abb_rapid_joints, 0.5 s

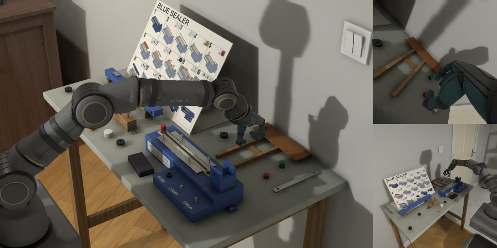R joints 13 44 -8 55 21 47 -26, 658 -141 103, -1 1 -100, 100 -1 -1, 17, tips 14 19 90, 14 60 92, 5 37 63. Torso joints 418. Base. Camera -208 -1176 1018, 45 71 -54, 84 -54 0
MoveAbsJ [13.3,43.8,-7.6,55.1,20.9,47.5,-25.9], vmax, fine, tool0;
g_MoveTo 16.7;
Set_thumb [14.2,18.8,90.3];
Set_index [13.9,59.6,91.7];
Set_middle [5.5,36.6,62.7];
Set_torso [417.6];
Set_base [0.0,0.0,0.0];

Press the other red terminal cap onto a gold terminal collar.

MoveAbsJ [14.6,58.4,-11.9,42.6,19.9,43.6,-15.8], vmax, fine, tool0;
g_MoveTo 17.4;
Set_thumb [14.1,19.1,90.2];
Set_index [13.8,59.5,91.6];
Set_middle [5.5,36.9,62.0];
Set_base [-0.1,0.1,0.0];
